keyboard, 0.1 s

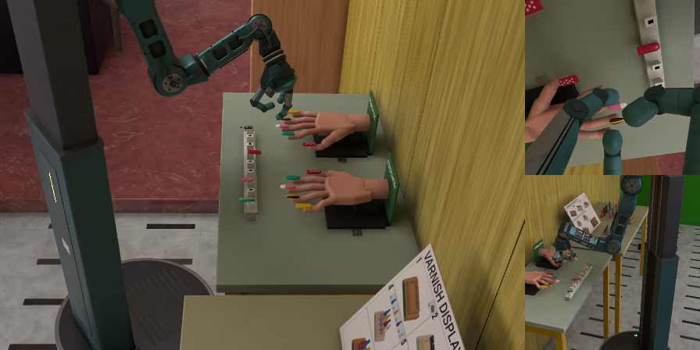R 71 993 1494, 4 100 -3, -70 5 71, 10, tips 0 0 153, 17 10 113, -17 10 113. Base. Camera 1151, 2 63 78, 100 -3 0

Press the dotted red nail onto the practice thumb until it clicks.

> a5 r1
